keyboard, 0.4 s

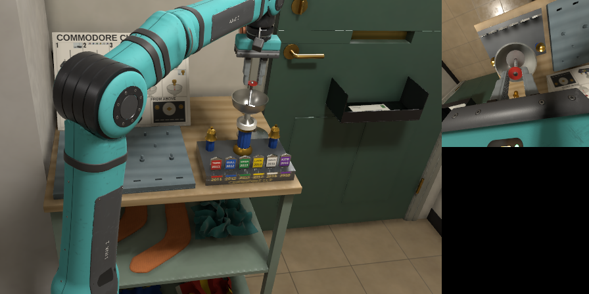R 131 539 1115, 0 100 0, -99 0 -13, 27. Camera 1590, 5 57 82, 100 -8 0

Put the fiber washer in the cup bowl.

> a1 f23 s1 x27
